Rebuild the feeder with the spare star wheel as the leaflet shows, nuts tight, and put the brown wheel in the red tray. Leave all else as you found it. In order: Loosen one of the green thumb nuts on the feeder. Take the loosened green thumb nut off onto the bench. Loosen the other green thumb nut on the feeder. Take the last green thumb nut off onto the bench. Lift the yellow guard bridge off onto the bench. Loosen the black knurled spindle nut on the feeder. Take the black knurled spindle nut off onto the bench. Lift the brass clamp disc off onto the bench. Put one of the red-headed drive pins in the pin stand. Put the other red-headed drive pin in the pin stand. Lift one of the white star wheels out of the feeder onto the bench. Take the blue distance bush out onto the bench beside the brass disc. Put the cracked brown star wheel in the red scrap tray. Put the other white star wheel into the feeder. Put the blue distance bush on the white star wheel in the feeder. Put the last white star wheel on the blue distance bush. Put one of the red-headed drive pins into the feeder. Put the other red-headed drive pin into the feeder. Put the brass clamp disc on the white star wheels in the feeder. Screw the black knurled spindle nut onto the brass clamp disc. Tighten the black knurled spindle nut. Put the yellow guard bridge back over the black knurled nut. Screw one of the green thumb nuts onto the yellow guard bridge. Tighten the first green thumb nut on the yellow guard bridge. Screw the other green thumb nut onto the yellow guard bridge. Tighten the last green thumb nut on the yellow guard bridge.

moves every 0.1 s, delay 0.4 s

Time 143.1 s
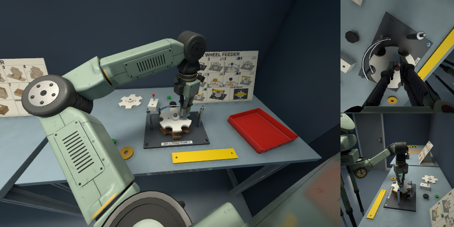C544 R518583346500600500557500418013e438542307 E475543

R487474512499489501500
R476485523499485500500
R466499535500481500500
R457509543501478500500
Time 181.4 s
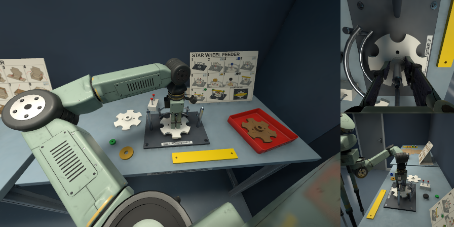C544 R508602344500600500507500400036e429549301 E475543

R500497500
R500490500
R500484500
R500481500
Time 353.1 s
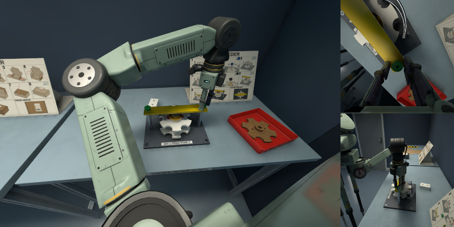C544 R538576347500600500542500591035e455537317 E475543

R500500500
hold
R500500500500501500465
R500500500
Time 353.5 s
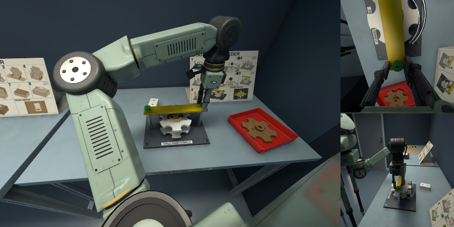C544 R538576347500600500504500600035e456533314 E475543

hold
hold
hold
hold
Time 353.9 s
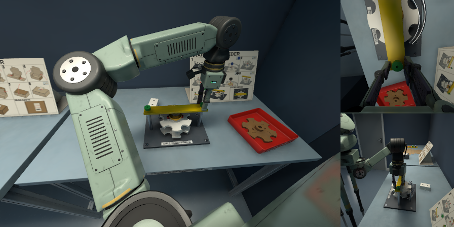C544 R538576347500600500504500600031e456533314 E475543

hold
hold
R500500500500503500500
R500500500500522500500e499513509
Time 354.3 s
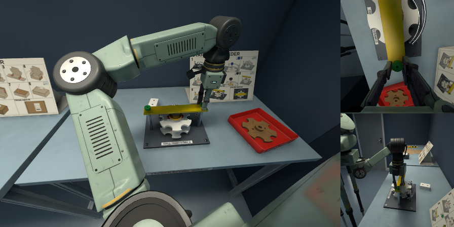C544 R538576346500600500504500600025e456533314 E475543

R500500500500544500500
R500500500500555500500
R500500500500555500500
R501500500500555500500
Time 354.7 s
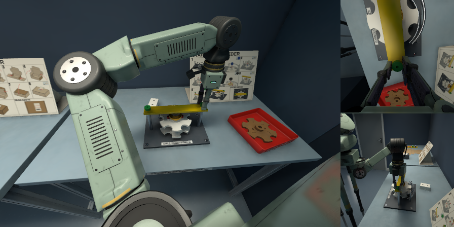C544 R538576346500600500509500600024e456533314 E475543

R500500500500556500500e502513507
R500500500500557500500
R500500500500556500500e500502501
R500500500500555500500e499498499
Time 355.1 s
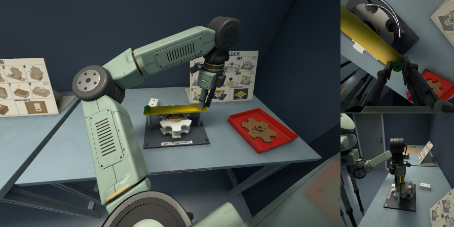C544 R538576347500600500576500565024e456543320 E475543

R500500499500555500500e500497499
R500500499500557500500e500497499
R500500499500556501500e501500500
R500499499500556501500e501501501
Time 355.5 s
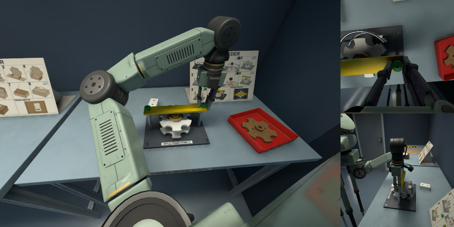C544 R538576347500600501599500489024e457547322 E475543

R500499499500556501500e501502501
R500499499500556501500e500497499
R500499499500557501500e500498499
R500499499500556500500e500497499
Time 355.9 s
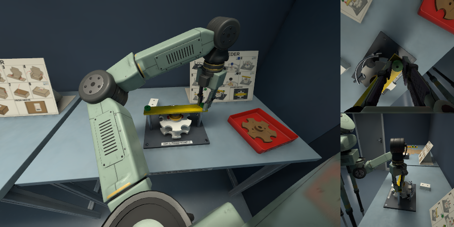C544 R538576347501600500559500419024e456546322 E475543

R500499499500556500500e501501501
R500499499500555500500e500500500
R499499500501557500500e500498499
R499499500501556500500e500500500
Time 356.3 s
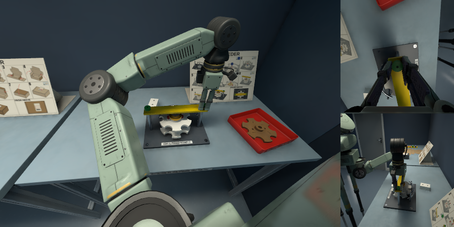C544 R538576347500600500481500402024e456546322 E475543

R499499500501556500500e499497498
R500499500500556500500e501501501
R500499500500553500500e499499499
R500500500500480500500e499499499
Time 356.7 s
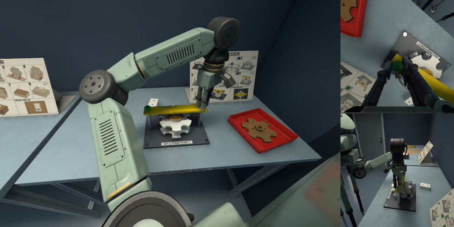C544 R538576346500600500415500447024e456546322 E475543

hold
hold
hold
hold
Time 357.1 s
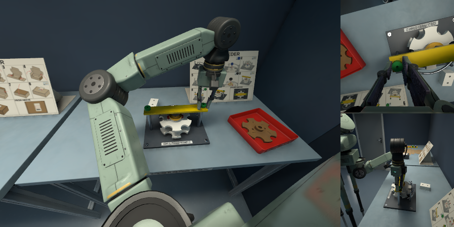C544 R538576346500600500401500515025e457546322 E475543

R500500500500513500500
R500500500500526500500e501501501
R500500500500532500500e499497498
R500500500500533500500
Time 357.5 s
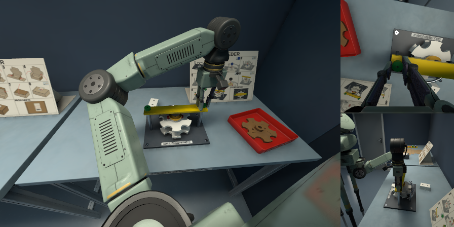C544 R538576346500600500403500477024e456546322 E475543

R500500500500534500500e499501500
R500500500500531500500e499496498
R500500500500520500500
hold
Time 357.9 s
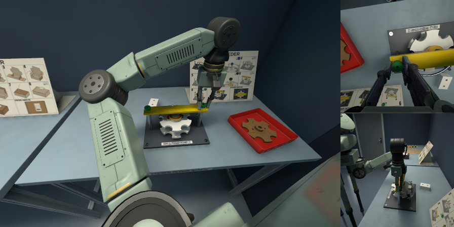C544 R538576347500600500401500511024e457546322 E475543

R500500500500503500500
hold
hold
R500500500500502500536
